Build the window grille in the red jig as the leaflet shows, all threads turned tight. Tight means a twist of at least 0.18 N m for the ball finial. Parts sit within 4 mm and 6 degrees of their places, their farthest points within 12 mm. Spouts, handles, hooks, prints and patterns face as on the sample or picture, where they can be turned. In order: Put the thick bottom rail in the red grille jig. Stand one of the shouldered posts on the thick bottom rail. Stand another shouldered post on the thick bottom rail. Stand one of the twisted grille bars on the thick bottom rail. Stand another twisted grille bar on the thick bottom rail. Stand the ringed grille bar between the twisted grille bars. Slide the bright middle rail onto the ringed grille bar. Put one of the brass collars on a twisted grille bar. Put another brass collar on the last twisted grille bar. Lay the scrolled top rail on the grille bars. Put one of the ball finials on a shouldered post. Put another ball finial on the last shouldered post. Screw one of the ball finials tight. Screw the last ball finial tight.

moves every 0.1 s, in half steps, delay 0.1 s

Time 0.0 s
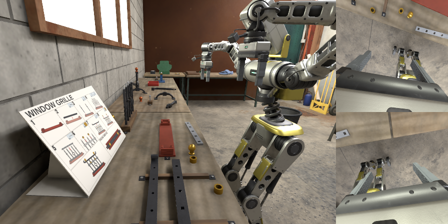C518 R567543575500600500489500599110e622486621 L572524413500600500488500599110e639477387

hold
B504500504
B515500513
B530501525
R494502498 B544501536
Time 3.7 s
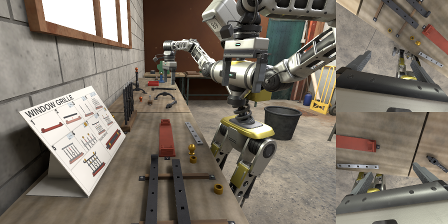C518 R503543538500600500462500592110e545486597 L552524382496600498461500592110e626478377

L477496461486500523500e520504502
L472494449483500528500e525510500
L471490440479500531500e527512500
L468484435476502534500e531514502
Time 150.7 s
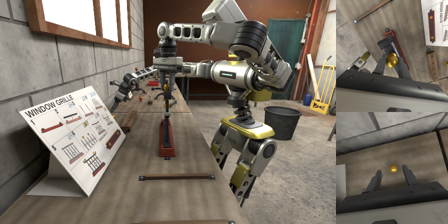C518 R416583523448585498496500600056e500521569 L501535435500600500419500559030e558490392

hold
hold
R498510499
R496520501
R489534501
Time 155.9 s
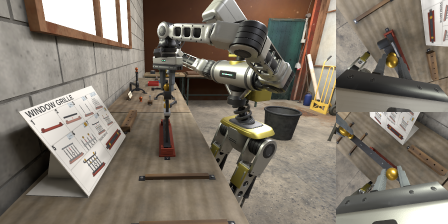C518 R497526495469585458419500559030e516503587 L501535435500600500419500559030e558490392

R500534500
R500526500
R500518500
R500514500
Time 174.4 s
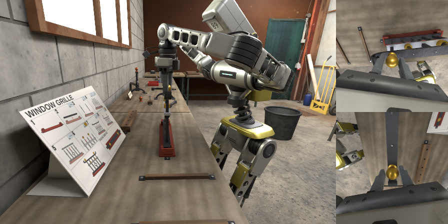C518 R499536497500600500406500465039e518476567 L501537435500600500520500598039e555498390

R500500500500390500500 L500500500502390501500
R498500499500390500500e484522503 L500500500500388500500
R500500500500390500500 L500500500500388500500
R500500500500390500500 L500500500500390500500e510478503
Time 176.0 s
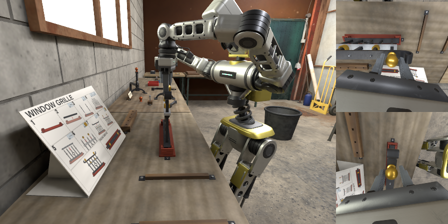C518 R499536497500600500590500544039e506494568 L501537435500600500492500400039e561483395

R500502500500388500500e492514498 L500500500500390500500e511472518
R500500500500388500500 L500500500500390500500
R500500500500390500500 L502498501500388500500
R500500500500390500500 L500500500500388500500
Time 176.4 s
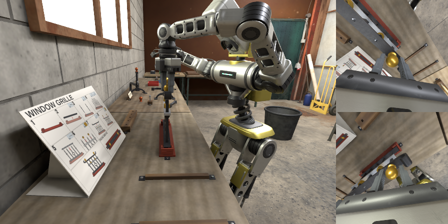C518 R499536497500600500529500596039e505497567 L501536435500600500566500425039e563477398

R500500500500390500500e494512498 L500500500500390500500
R500500500500398500500 L500500500500398500500
R500500500500436500500 L500500500500434500500
R500502500500476500500
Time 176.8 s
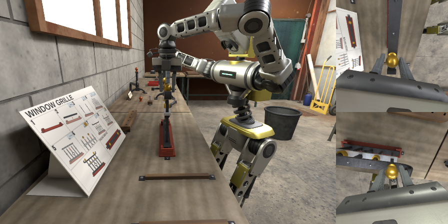C518 R499536497500600500448500585039e503501567 L501536435500600500600500502039e565472403

R500500500 L500500500500496500500
R500500500500500500461 L500500500500500500462
hold
hold
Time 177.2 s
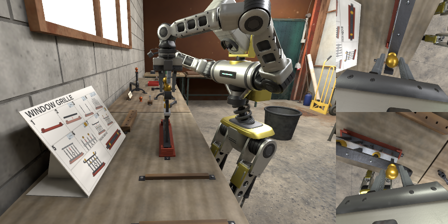C518 R499536497500600500444500583030e503501567 L501536435500600500600500507029e565472403

hold
R500500500500508500500 L500500500500508500500
R500500500500546500500 L500502500500546500500
R500502500500586500500e508484502 L500502500500586500500
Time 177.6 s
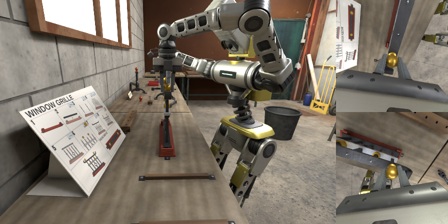C518 R499536497500600500449500586030e503500567 L501536435500600500600500501030e565473402

R500502500500606500500 L500502500500608500500
R500502500500610500500 L500502500500612500500e493520481
R500502500500610500500 L500502500500612500500
R500502500500610500500 L500502500500610500500
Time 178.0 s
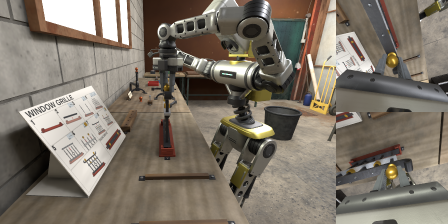C518 R499536497500600500523500597030e505497568 L501536435500600500572500431030e563478398

R500502500501612498500e510480501 L499502497500610500500
R500502500501612498500 L499502497500610500500
R500502500500612500500 L500502500500612500500
R500502500500610500500 L500502500500612500500e493520489
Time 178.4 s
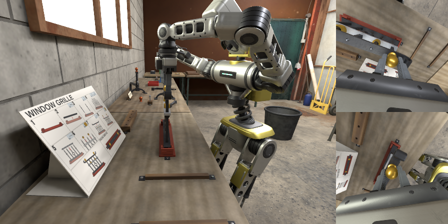C518 R499537497500600500581500559030e506494568 L501536435500600500509500400030e561482395

R500502500501610498500 L498502499500610500500
R500502500501612498500e512478502 L498502499500610500500
R502502501501612498500 L500502500500612500500
R502502501500610500500 L500502500500612500500
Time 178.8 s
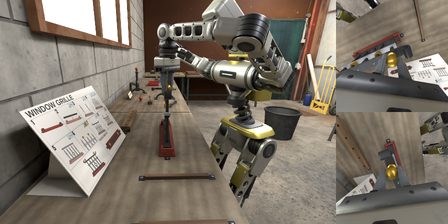C518 R499537497499600500596501471030e509489568 L501537435500600500427500432030e559488393

R500502500498610499500 L500502500500610500500
R500502500498612499500e512480502 L498502499500610500500e496514494
R500502500498612499500 L498502499500612500500
R500502500500610500500 L500502500500612500500
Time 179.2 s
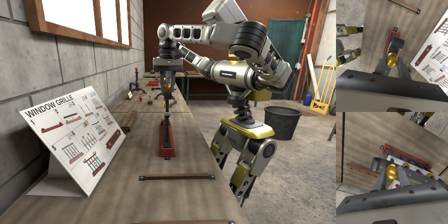C518 R499537497499600500545500410030e511485568 L501537435500600500400500507030e558491391

R500502500500610500500e514478496 L500502500500610500500
R501500498500612500500 L500502500500610500500
R501500498500612500500 L500502500500612500500
R500502500500610500500e516476495 L500502500500612500500e496512499
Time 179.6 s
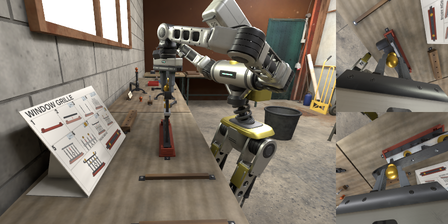C518 R499537497499600500465500406030e514481568 L501537435500600500436500577030e556496390

R500502500498610499500 L500502500500610500500
R500502500498612499500 L499502502500610500500
R498502499500612500500e520472492 L500502500500612500500
R499500497500604500500 L500502500500604500500
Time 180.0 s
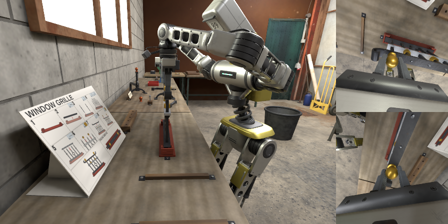C518 R499537497500600500408500461030e518476567 L501537435500600500512500599030e555498390

R501500498500566500500 L500502500500566500500
L499502502500526500500
R500500500
hold
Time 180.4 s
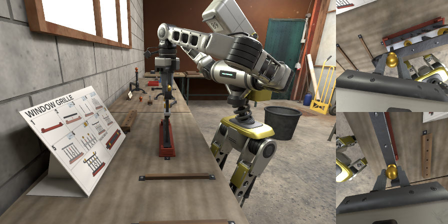C518 R499537497500600500400500499030e520473566 L501537435500600500550500587030e555500390

R500500500500500500510 L500502500500500500510
R500500500500500500509 L500500500500500500509
hold
hold
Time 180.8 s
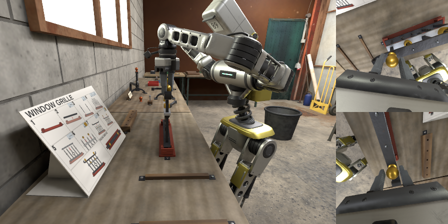C518 R499537497500600500400500499039e520473566 L501537435500600500551500586038e555500390

R500500500500492500500 L500500500500492500500
R500500500500454500500 L500500500500454500500
R500500500501414498500 L500500500500412500500
R500500500501394498500 L498500499500392500500e508482502
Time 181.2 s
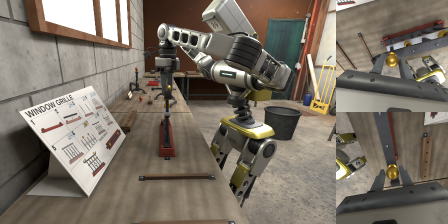C518 R499537497500600500403500477039e517476567 L501537435500600500530500595039e555499390

R498500499500390500500e484522505 L498500499500390500500
R500500500500390500500 L500498500500390500500
R500500500499388502500 L502500501500390500500
R500502500500388500500 L500502500502388501500
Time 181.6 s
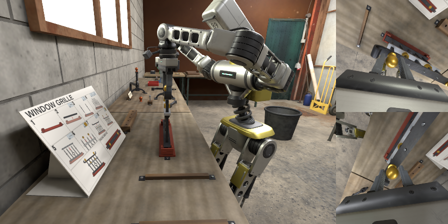C518 R499537497500600500449500414039e514481568 L501536435500600500452500588039e556495391

R500500500500390500500e489518503 L500500500502388501500
R500500500500390500500 L500498500500390500500
R500500500500390500500 L500500500500390500500e509478505
R500500500500390500500 L500500500500388500500
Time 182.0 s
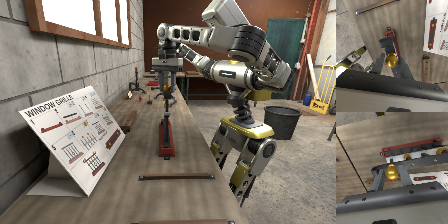C518 R499537497500600500528500404039e511486568 L501537435500600500403500525039e558492391

R500500500500390500500 L500500500500388500500
R500500500500388500500e491516501 L500500500500390500500
R500500500500388500500 L500500500500390500500
R500500500500390500500 L500500500500390500500e510476509
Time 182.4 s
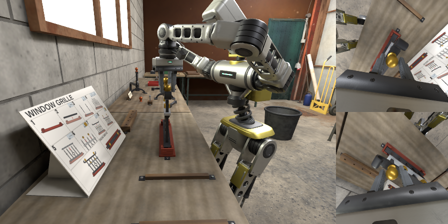C518 R499537497500600500584500446039e509489568 L501537435500600500411500455039e559489392

R500502500500390500500 L500500500500388500500
R500500500500390500500 L500500500500388500500
R500500500500388500500e492514499 L500500500500390500500
R500500500500388500500 L500500500500390500500
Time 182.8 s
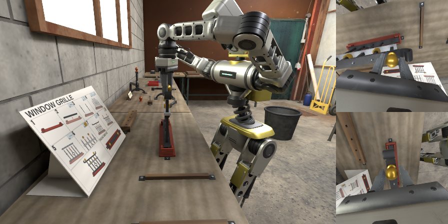C518 R499537497500600500597500524039e507493568 L501537435500600500472500404039e561484394

R500500500500390500500 L499500502499390502500
R500502500500390500500e492514498 L500500500500390500500e509476518
R500500500500390500500 L500500500500388500500
R500500500500388500500 L500498500500388500500
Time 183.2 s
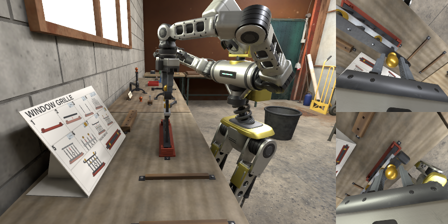C518 R499537497500600500540500592039e505497568 L501537435500600500559500419039e563478398

R500500500500388500500 L500500500500390500500
R500500500500390500500e495510496 L500500500500390500500
R500500500502398501500 L500500500500396500500
R500500500500434500500 L500500500500434500500
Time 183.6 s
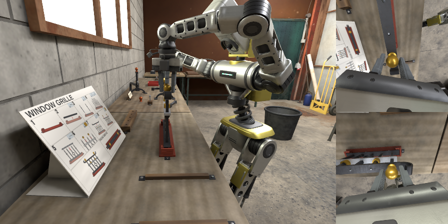C518 R499537497500600500470500595039e503500567 L501537435500600500597500477039e564475401

R500500500500474500500 L500500500500476500500
R500500500
R500500500500500500461 L500500500500500500462
L500500500
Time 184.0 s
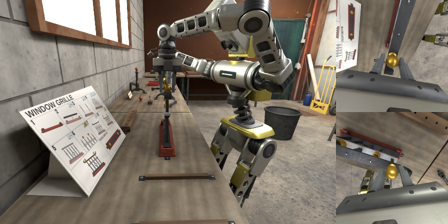C518 R499537497500600500443500582038e503501567 L501537435500600500600500507039e565473402

hold
hold
R500500500500508500500 L500500500500508500500
R500502500500546500500 L500500500500546500500e498506493
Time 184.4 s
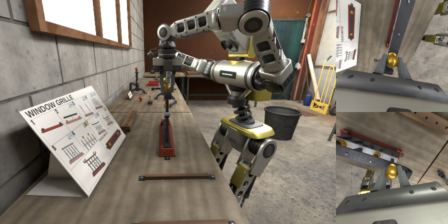C518 R499537497500600500444500583030e503501567 L501537435500600500600500506030e565473402

R500502500500588500500 L500502500500588500500
R500502500500606500500e508482502 L500502500500606500500
R500502500500610500500 L500502500500610500500
R500502500500612500500 L500502500500610500500
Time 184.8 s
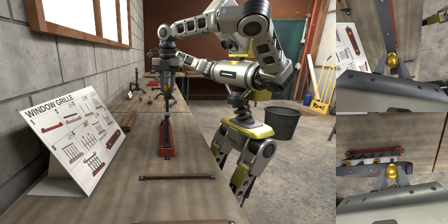C518 R499537497500600500502500600030e504498567 L501537435500600500585500447030e563477398

R500502500500612500500 L500502500500612500500
R500502500500610500500e510482501 L501502498500612500500e494522486
R500502500500610500500 L501502498500610500500
R500502500500612500500 L500502500500610500500
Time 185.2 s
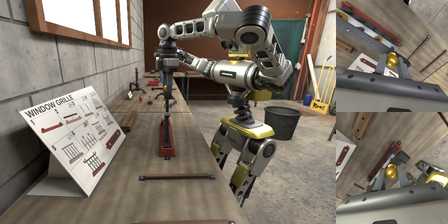C518 R499537497499600500575500567030e506494568 L501537435499600500519500402030e561482395

R500502500501612498500e510482503 L500502500501612498500
R500502500498610499500 L500502500500612500500
R500502500500610500500 L500502500500610500500
R500502500500612500500e510482501 L500502500500610500500e494516494
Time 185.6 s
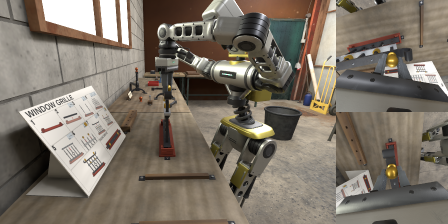C518 R499537497499600500600501492030e508491568 L501537435499600500442500419030e560487392

R500502500501612498500 L498502499500610500500
R502502501498610499500 L500502500500612500500
R500502500498610499500e512480502 L500502500500612500500
R500502500498612499500 L500502500500610500500
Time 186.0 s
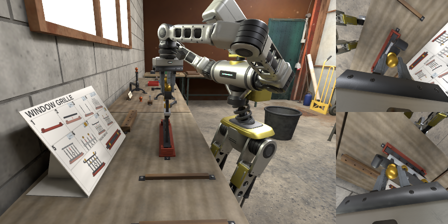C518 R499537497499600500562500422030e510487568 L501537435500600500401500487030e558491391

R500502500500612500500 L500502500498610499500
R500502500500610500500e513480498 L498500499500612500500
R501502498500610500500 L498500499500612500500
R501502498500610500500 L500500500500610500500e496510499
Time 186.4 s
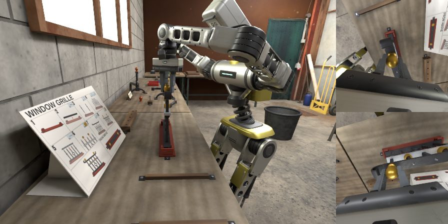C518 R499537497499600500495500400030e512484568 L501537435500600500416500554030e557494390

R501502498500612500500 L499500502500610500500
R500502500498612499500e518474495 L499500502500612500500
R500502500498610499500 L499500502500612500500
R501502498500610500500 L500500500500612500500
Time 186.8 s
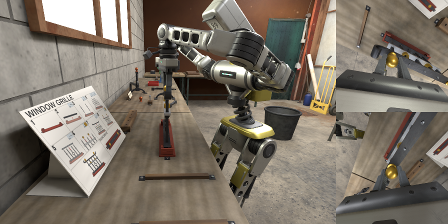C518 R499537497500600500418500443030e517477567 L501537435500600500492500600030e555498390

R501502498500604500500 L500500500500604500500
R501502498500566500500 L500500500500566500500
R500502500500524500500
L499500502500504500500
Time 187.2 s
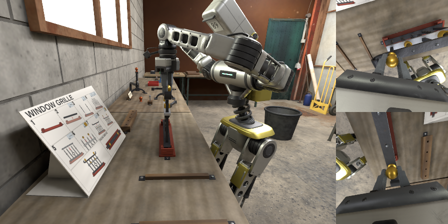C518 R499537497500600500400500498030e519474566 L501537435500600500548500588030e555500390

hold
R501502498500500500510 L500500500500500500510
R501500498500500500509 L500500500500500500509
hold
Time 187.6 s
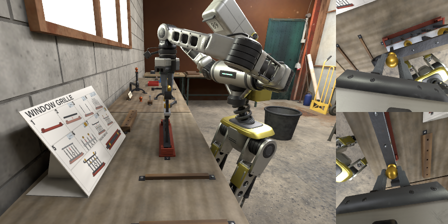C518 R499537497500600500400500500034e519474566 L501537435500600500550500587040e555500390

hold
R500500500500492500500 L500500500500492500500
R500500500500454500500e495508503 L500500500500454500500
R500500500500412500500 L500500500500414500500e506484502
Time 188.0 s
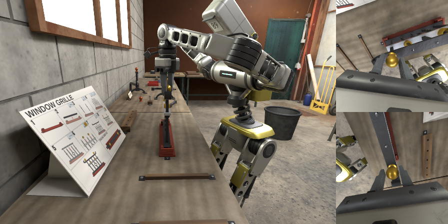C518 R499537497500600500400500498039e519474566 L501537435500600500548500588039e555500390

R500500500500392500500 L500500500500394500500
R499500502500390500500 L500500500500390500500
R499500502500390500500 L500500500500390500500
R500500500500388500500e485520501 L500500500500388500500
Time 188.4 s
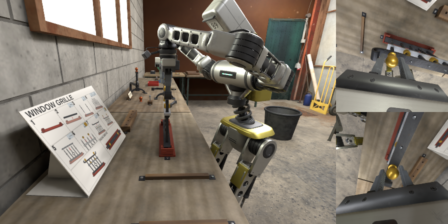C518 R499537497500600500426500433039e515479567 L501537435500600500480500598039e556497390

R500500500500388500500 L500500500500388500500
R500500500500390500500 L500500500502390501500e508480502
R500500500500390500500 L500500500502390501500
R500500500500388500500 L500500500500390500500
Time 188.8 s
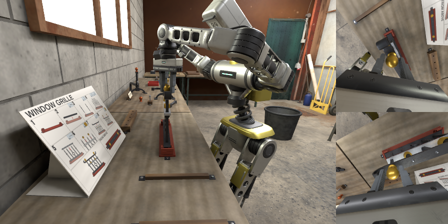C518 R499537497500600500508500400039e511485568 L501537435500600500410500544039e557493391

R500500500500388500500e490516499 L500500500500390500500
R498500499500390500500 L500500500500388500500
R500500500500390500500 L500500500500388500500e508478507
R500502500500390500500 L500500500500390500500
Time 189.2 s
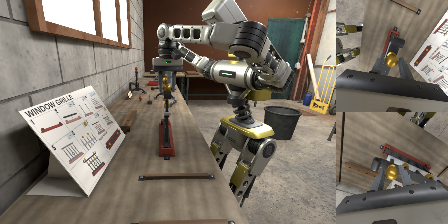C518 R499537497500600500572500430039e509488568 L501537435500600500403500474039e558490391

R500500500500388500500 L500500500500390500500
R500500500500388500500e492516499 L500500500500390500500
R500500500500390500500 L500500500500390500500
R500500500500390500500 L500500500500388500500e511474512
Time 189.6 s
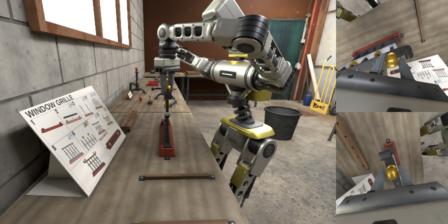C518 R499537497500600500600500505039e507492568 L501537435500600500452500412039e560486393

R500500500500388500500 L500500500500388500500
R500500500500388500500e494512498 L500500500500390500500
R500500500500390500500 L500500500500390500500
R500500500500390500500 L500500500499390502500
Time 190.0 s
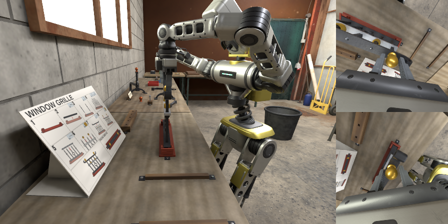C518 R499537497500600500557500582039e505496568 L501537435500600500541500409039e562480396

R500502500500388500500 L500500500500390500500
R500502500500388500500e492512498 L500500500500390500500e510472522
R500500500500388500500 L500498500500388500500
R500498500500396500500 L500500500500396500500
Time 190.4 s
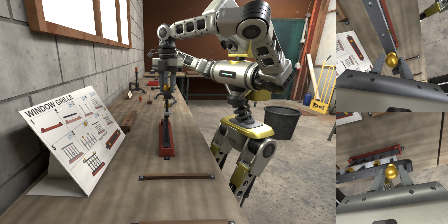C518 R499537497500600500479500598039e503500567 L501537435500600500594500467039e564474400

R500500500500434500500 L500500500500434500500
hold
hold
R500500500500500500462 L500500500500500500462
